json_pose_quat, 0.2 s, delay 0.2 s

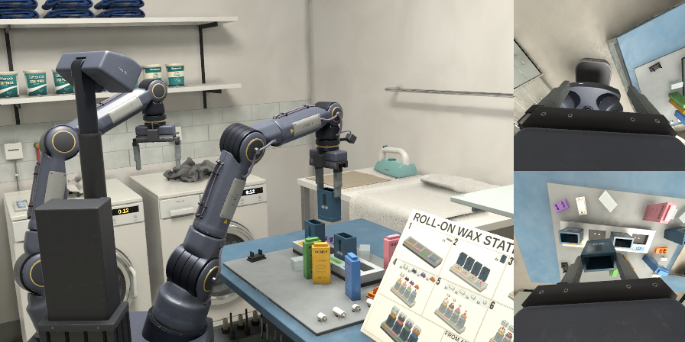R 322 -560 229, 0 0 -100, -76 -65 0, 59. L 374 -55 311, 0 0 -100, 0 -100 0, 110. Base. Camera -1294 -471 622, 98 7 -20, 6 -100 -4
{"right": {"position": [0.322, -0.560, 0.229], "rotation": [0.002, 0.909, -0.417, -0.001], "gripper": 0.059}, "left": {"position": [0.374, -0.055, 0.311], "rotation": [0.001, -1.000, 0.000, 0.001], "gripper": 0.110}, "base": [0.000, 0.000, 0.000]}

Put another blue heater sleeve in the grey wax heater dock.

{"right": {"position": [0.331, -0.560, 0.160], "rotation": [0.000, 0.867, -0.499, 0.000], "gripper": 0.055}, "left": {"rotation": [0.001, -1.000, 0.000, 0.000]}}
